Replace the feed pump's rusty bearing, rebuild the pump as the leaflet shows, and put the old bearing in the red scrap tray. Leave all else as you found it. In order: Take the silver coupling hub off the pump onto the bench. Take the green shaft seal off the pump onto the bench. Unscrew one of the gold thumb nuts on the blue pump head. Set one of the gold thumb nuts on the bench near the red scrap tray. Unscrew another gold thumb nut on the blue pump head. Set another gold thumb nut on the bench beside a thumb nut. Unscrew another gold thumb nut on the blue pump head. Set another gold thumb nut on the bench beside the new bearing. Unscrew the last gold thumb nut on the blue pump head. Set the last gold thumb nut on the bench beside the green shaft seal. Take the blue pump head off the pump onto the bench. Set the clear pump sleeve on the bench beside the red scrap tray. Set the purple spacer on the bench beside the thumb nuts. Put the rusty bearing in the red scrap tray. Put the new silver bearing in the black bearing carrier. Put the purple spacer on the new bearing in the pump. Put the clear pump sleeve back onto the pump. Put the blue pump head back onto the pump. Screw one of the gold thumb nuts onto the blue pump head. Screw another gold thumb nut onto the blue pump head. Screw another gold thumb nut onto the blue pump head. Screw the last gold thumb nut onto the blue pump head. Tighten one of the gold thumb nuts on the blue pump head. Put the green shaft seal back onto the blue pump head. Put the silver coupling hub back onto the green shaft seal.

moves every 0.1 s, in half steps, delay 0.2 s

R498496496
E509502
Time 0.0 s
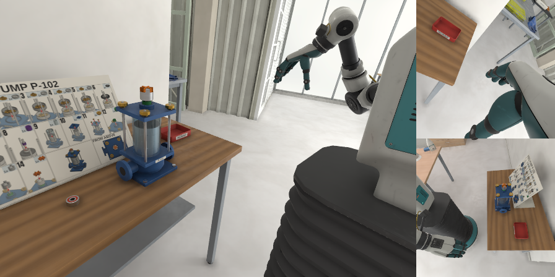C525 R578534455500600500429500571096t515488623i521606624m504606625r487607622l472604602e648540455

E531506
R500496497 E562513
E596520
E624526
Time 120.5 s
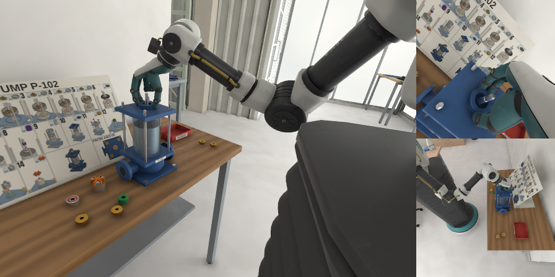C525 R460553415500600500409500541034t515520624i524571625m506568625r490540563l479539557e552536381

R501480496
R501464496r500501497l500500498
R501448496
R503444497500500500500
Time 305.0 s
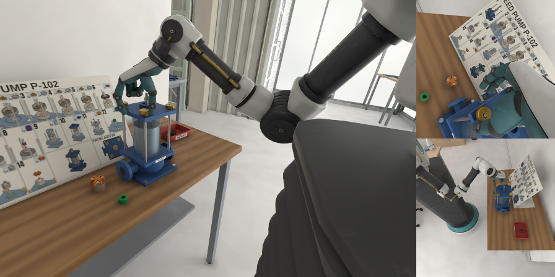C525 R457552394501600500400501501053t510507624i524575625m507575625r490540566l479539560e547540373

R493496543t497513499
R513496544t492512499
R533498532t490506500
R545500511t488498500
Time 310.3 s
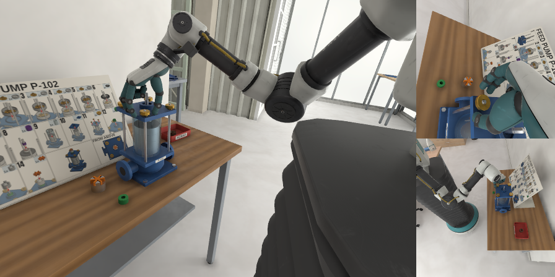C525 R462553397500600500414500449041t515519624i524575625m507575625r490540566l479539560e553532388

hold
hold
hold
R501498498
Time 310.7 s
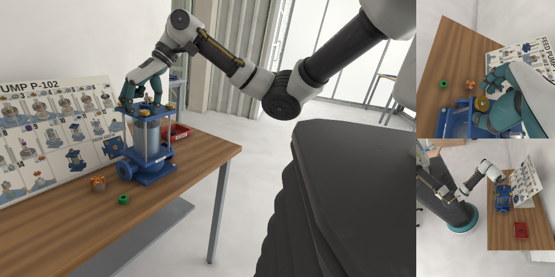C525 R462553397500600500417500445041t515519624i524575625m507575625r490540566l479539560e551531388

R504498501
R505500504
R505498504
hold
hold
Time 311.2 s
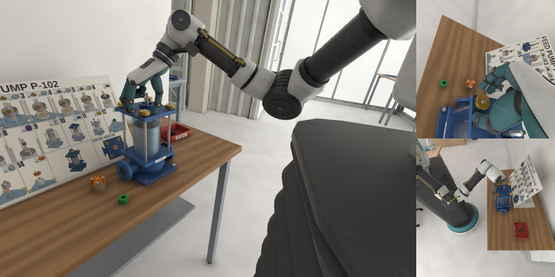C525 R463553398500600500417500445041t515519624i524575625m507575625r490540566l479539560e552531389

hold
Rt500508500i500490500m500491500
R501498496502498501500t500511500i500488500m500488500
R501498496502500501500t500511500i500487500m500488500
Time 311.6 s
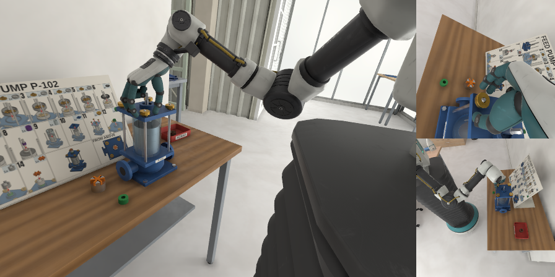C525 R463553398500600500417500445040t515519624i524574625m507574625r490540566l479539560e552530389

R501498498500502500500t500510500i499494500m500495500
R501498498t500502499i499498499m500498499
R501498498500506500500t501510497i498495498m499495497r500500498l500500498
R501500498500532500500t502517493i498490496m499491495r500500497l501500497
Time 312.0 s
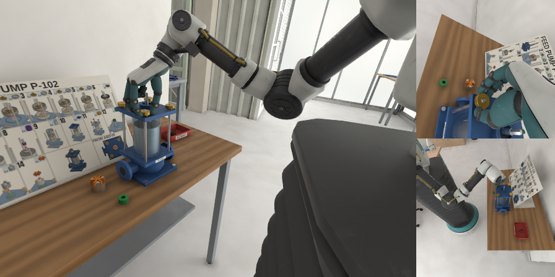C525 R463553398500600500416500445022t515528625i524564626m507565626r490540566l479539560e552531389

R501498498500562500500t502519494m499491496r500500497
R501498498500582500500t503520494i498488496m500489496r500500497l501501497
R501496498500586500500t503519494r500500497
R501496498501586498500r500500497l500500498
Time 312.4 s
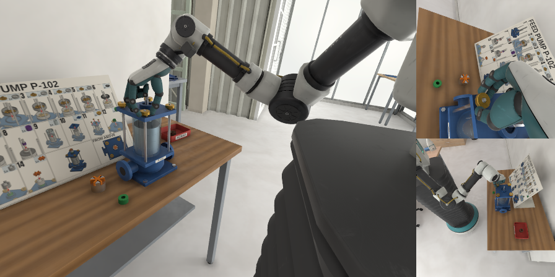C525 R463553398500600500404500471020t514529624i524564625m506564625r490540563l479539557e556533388

R501496498501580498500r500500497l500500498
R501496498503552500500
R501496498503522500500r500501497l500501498
hold
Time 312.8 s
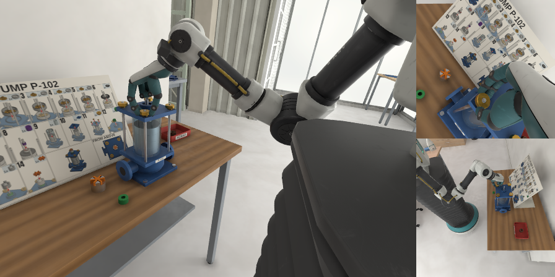C525 R463553398500600499404500527019t513529624i524563625m507564625r490540559l479540554e554542375

hold
R502498501500542500500r500501499l500501499
R500498500500584500500
R501498498501606498500
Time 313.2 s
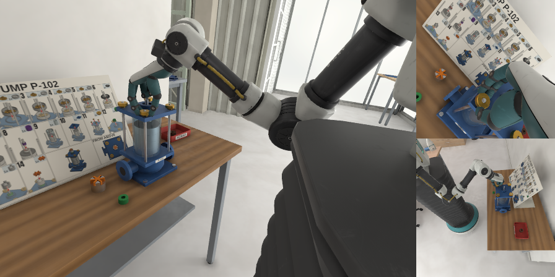C525 R463553398500600500406500533019t514529624i524563625m507564625r490541557l478541552e553543371

R501498498501600498500t506520494i498489497r499501499
R503496500501566498500
R504496501501528498500t511520494l500500499
hold
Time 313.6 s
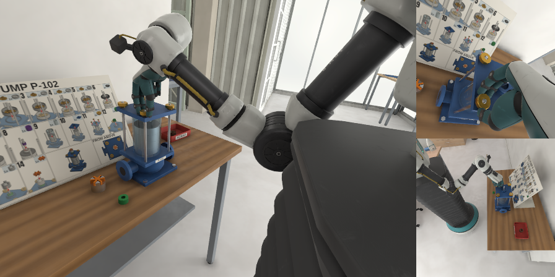C525 R462553398499600499441500581019t510529623i524562625m507564625r490542556l478541551e541546353

hold
Rt511521494m499492497r500501500
hold
hold
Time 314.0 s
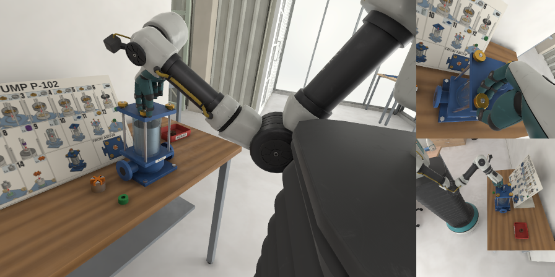C525 R463553398500600500451500587019t511529624i524562625m506562625r490543556l478542551e538546350

R499498494t512521493
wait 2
Rt510516496i498491497m500494498
R498498496500500500500t503505499i499497499m500498499
Rt500499500i500501500m500501500
R498494496t500497500i500503500m500503500
R500484497500502500500t501495500i500505500m500505500
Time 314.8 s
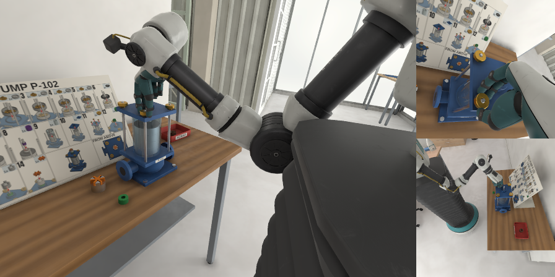C525 R463553398500600500451500587020t510528624i524563626m506563625r490543556l478541551e538546350

R500468497t504489500i499512499m500512499r500498504l501499504
R501450498500494500500t504492501i499510500m500511500r500499503l500499503
R501440498500486500500t503496500i500506500m500506500r500498506l501498505
R504438501500474500500i500501500r500499504l500499503
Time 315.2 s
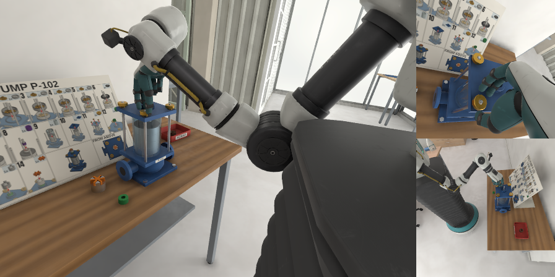C525 R463549398500600500451500587038t512520624i524573625m506572625r490542558l478541553e537545350

R506438502500466500500t501501500r500500504
R506442505500462500500r500500502l500500502
R508444506500460500500r500500502
R509450508500458500500r500500502l501500502
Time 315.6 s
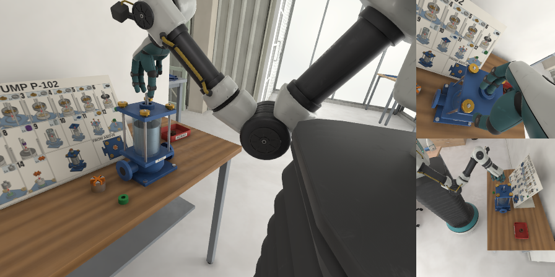C525 R463539398500600500438500579042t514518624i524575625m506576625r490541563l478539556e534542356

R512454510500458500500r500500502l501500502
R513460513500462500500
R513466516500464500500r500499501
R513472516499466502500
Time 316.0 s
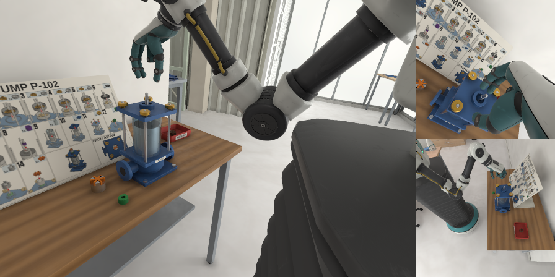C525 R465529400500600500418500558042t515519624i524575625m506576625r490541565l479539559e537538371

R514476514499468502500
R514480514499470502500
R513486513500474500500
R513490513500476500500
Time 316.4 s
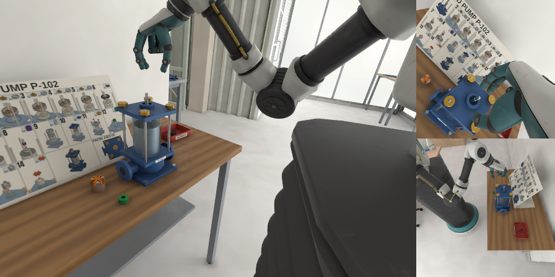C525 R468523405500600501406500534042t515519624i524575625m506576625r490540566l479539559e548530388

R511494514499476502500
R513498516497476500500
R513500516497476500500
R513504516499474502500
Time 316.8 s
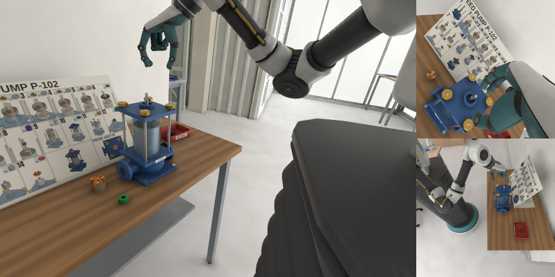C525 R470522408500600501401500516042t515519624i524575625m506576625r490540566l479539559e559519401

R512510517502472501500
R513516516500470500500
R511522514500468500500
R511526514499464502500
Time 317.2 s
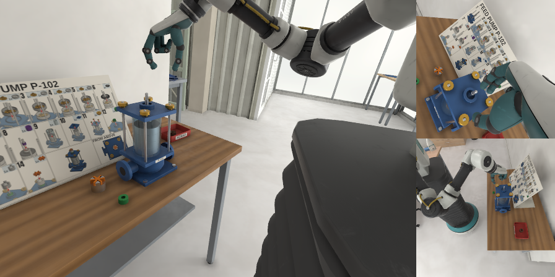C525 R473524412501600500400501497042t515519624i524575625m506576625r490540566l479539559e571506410

R509532515499462502500
R507536513500460500500
R507542508500460500500
R505544507500460500500
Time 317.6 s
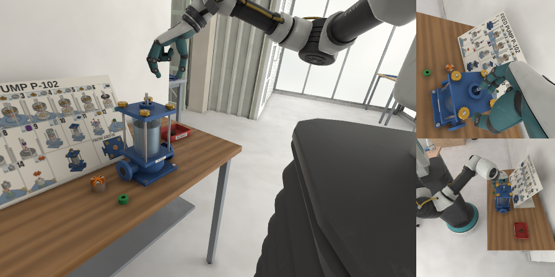C525 R476531415500600500404500472042t515519624i524575625m506576625r490540566l479539559e575499412

R506546505502462501500
R503548503502464501500
R503550500500470500500
R501548498500480500500
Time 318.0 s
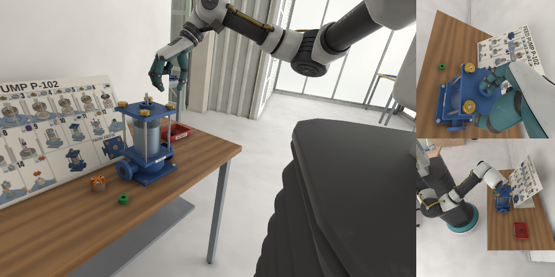C525 R477540417500600500415500447042t515519624i524575625m506576625r490540566l479539559e571506410

R501546498501490498500
R500534497
R500524497
R503510497
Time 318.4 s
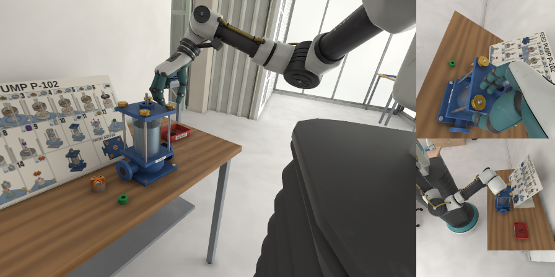C525 R477550417500600500422500437042t515519624i524575625m506576625r490540566l479539559e567514405

hold
hold
hold
R498496499499498502500t500503500i500497500m500497500
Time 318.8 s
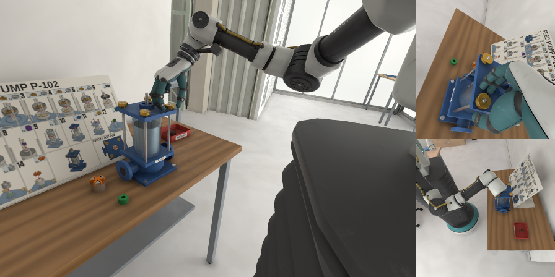C525 R477553417500600500422500437042t515519624i524575625m506576625r490540566l479539559e566516404

R496498499t500512500i500489500m500489500
R496498499499500502500i500489500m500489500
R498496499500504500500t500511500i500488500m500488500
R501496498500502500500t500501499i500501500m500501500
R500498497500506500500t501507497i499499498m500501498r500500498l500500499
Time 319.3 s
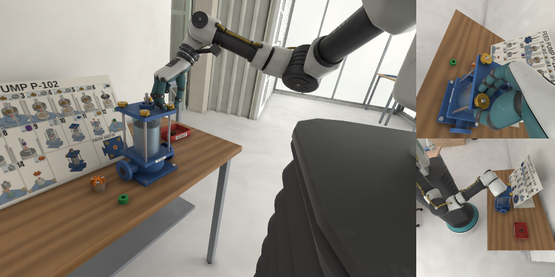C525 R476553417500600499423499436025t515526625i524567625m506566625r490540566l479539559e566516404

R501498498501534498500t502516495i498495498m500497497r500500497l500500497
R501498498501568498500t502519494i499492497m500493497r500500497l501500497
R501496496502584501500i499493498r500500497
R498496496502586501500t502516495i499491498m500493498r500500497l501501498
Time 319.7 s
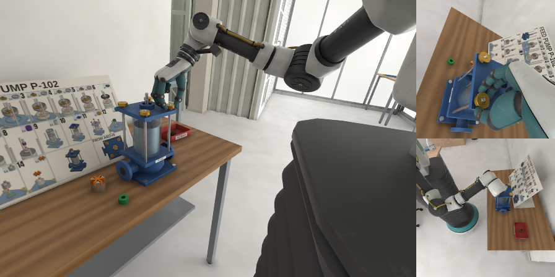C525 R477553418500600499417500444022t515528624i523565625m506565624r490540565l479539558e568515405

R498496496500588500500r500500497l500500498
R497496497500590500500t504518495i498490498m500492498r500500497l500500498
R497496497500592500500m499492497r500501497l500500498
R497496497502594501500l500501498
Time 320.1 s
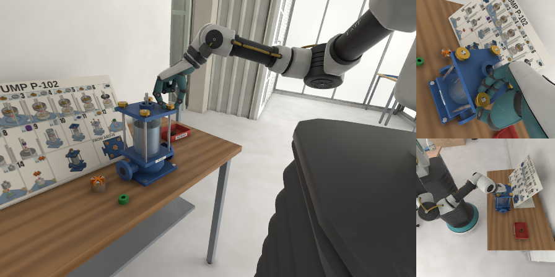C525 R477553417500600500400500500020t513530623i524564625m506564624r490540561l479540555e579514405

R497496497500572500500t506519494r500501498l500501498
R497496497501538498500
R498498499
Rt509520494i499493497r500501499l500501499
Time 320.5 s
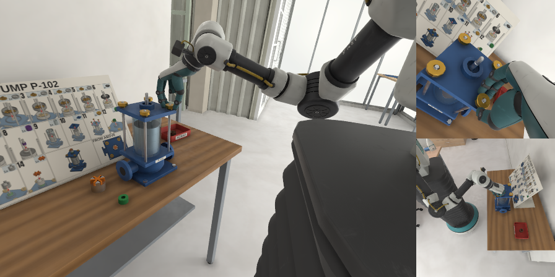C525 R477553417499600500415499553020t512529624i524563625m506563624r490541558l479540553e573531391

hold
Rt507514496i499495498m500495498
Rt502504499i499498500m500498499l500499500
Rt500499500i499501501m500501500r500499501l500499501
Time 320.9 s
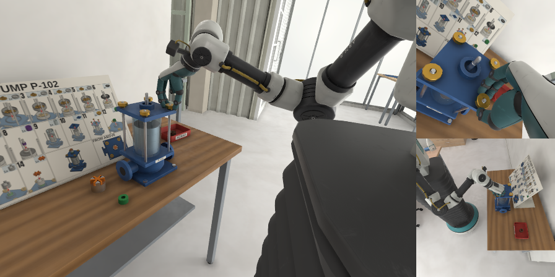C525 R477553417499600500420499560019t511529624i524563625m506564624r490542557l478541551e571533389

Rt500497500i500503500m500503500
R500494500t501495500i500506500m500506500
R500482497t503490500i500511500m500510501r500500503l501499504
R500468497t503493500i500509500m500507501r500499504
R498452493500498500500t503496500i500505500l500500502
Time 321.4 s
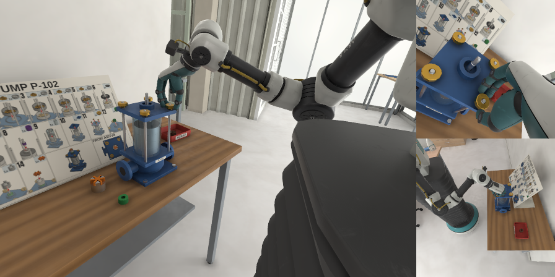C525 R477553418500600500420500560030t511524624i524568625m506569624r490541558l478540552e571533389

R494442485500496500500i500501500m501501500r500500502l500500502
R482440465500490500500m501501500r500500502
R470446442500484500500
R457462416500478500500r500500502l500500502
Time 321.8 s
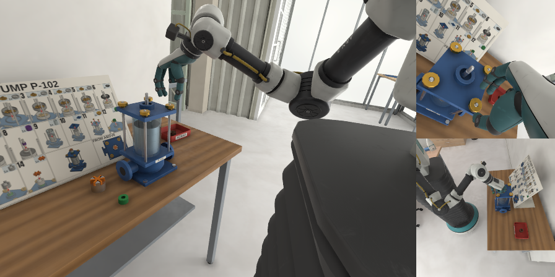C525 R476545416499600500420499560042t514518624i524575625m506574625r490540562l478540556e569530392

R450482403500474500500r500500502
R448506399501470498500r500500502
R451528404501468498500r500500502l501499501
R456552411500466500500
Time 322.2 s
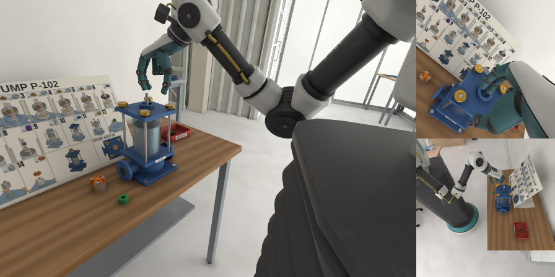C525 R467537399499600500411499545042t514518624i524575625m507575625r490540565l478540558e552539378

R463570421500464500500
R470586435500464500500
R476594447500464500500
R481602456499466502500
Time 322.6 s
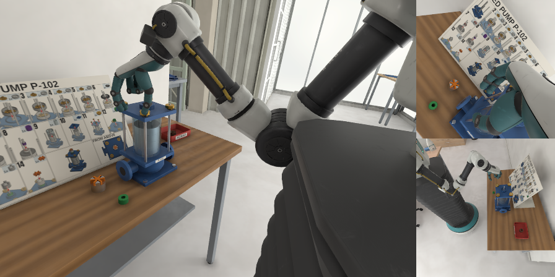C525 R459549383500600500403500522042t514518624i524575625m507575625r491540566l479539559e543546357

R486606466499468502500
R490606474499470502500
R493600484502474501500
R496590489502480501500
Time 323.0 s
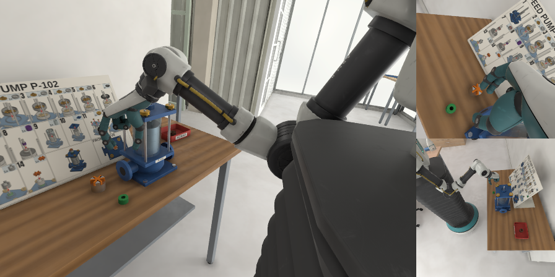C525 R455570374500600500400500499042t514518624i524575625m507575625r491540566l479539559e547549349

R498578493499484502500
R499562494499488502500
R501550498
R501534498502498501500
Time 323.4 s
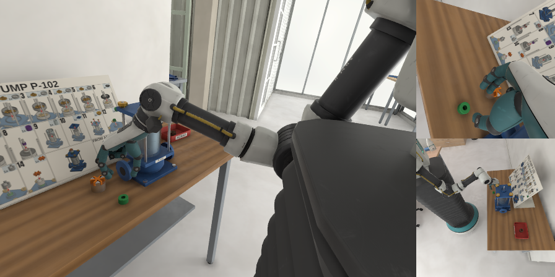C525 R454587373500600500401500486042t514518624i524575625m507575625r491540566l479539559e550550348

R501522498
hold
R501500498500500500500
hold
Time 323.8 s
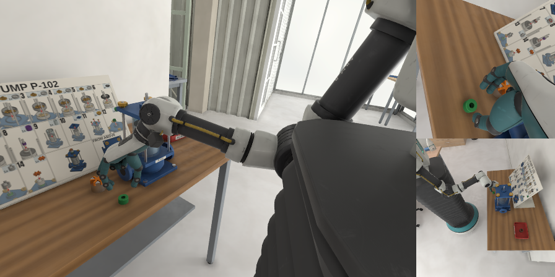C525 R454595373499600500402499482042t514518624i524575625m507575625r491540566l479539559e550550348

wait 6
R501510498
R501526498
R501540498501498498500
R501542498
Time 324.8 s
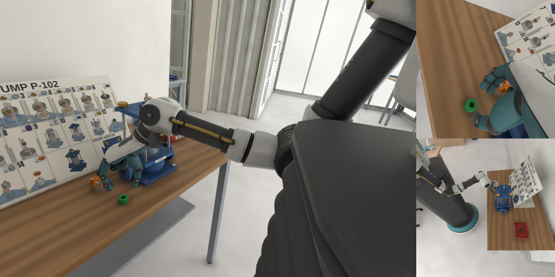C525 R454596373499600500402499482042t514518624i524575625m507575625r491540566l479539559e550550348

R501534498
R501522498
R500510497
hold
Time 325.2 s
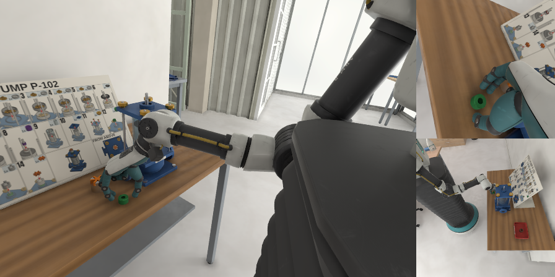C525 R454605373500600500402500482042t514518624i524575625m507575625r491540566l479539559e550550348

hold
R501496498
hold
Rt501511500i500489500m500488500
hold
Rt500511500i500488500m500488500
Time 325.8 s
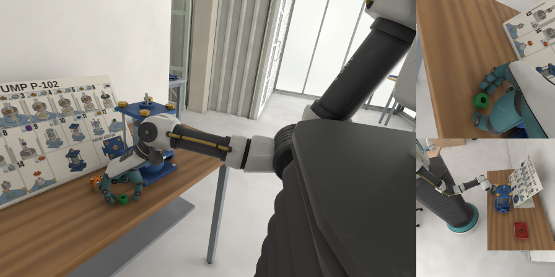C525 R454606373500600500402500482042t514518624i524575625m507575625r491540566l479539559e549550347

R501496498500502500500t500509500i500495500m500495500
Rt500498500i500499500m500499500
Rt501503499i499498499m499497499r500500499
R500498497500498500500t501509497i499495498m499495497r500500497l500501498
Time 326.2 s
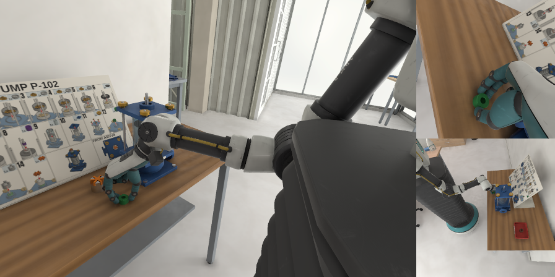C525 R454606373500600500402500482020t515528624i524564626m507563626r491540566l479539559e549550347

Rt501514496i499494498m499494497l501500497
R498496499500498500500r500500497l501500497
R500496500500500500500t501513496i499493498m500493498r500500497l501500497
R501490498
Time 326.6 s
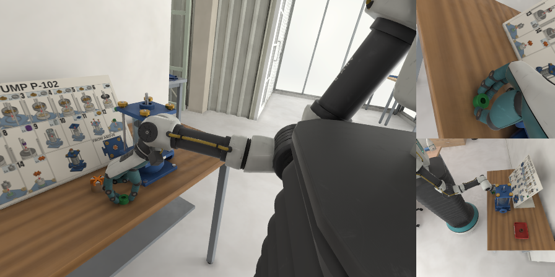C525 R454606373500600500402500482019t515529624i524563625m506561625r491540564l479539557e549550347

R501476498r499500497l500500498
R501456498500502500500r499500497l500500498
R501436498500504500500
R502418501500508500500r500501498l500501498
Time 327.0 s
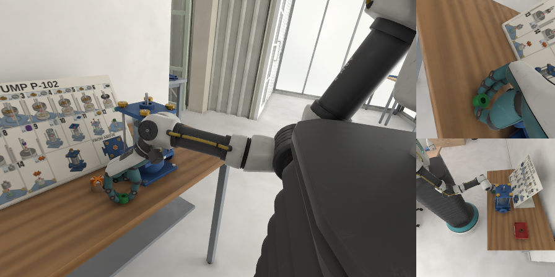C525 R454605373500600500402500482018t515529624i524563625m506561625r491540560l479539554e550550348

R502400504500514500500
R501388508500518500500
R503382513500522500500t500513497r500501499l500501499
R502382520500524497500
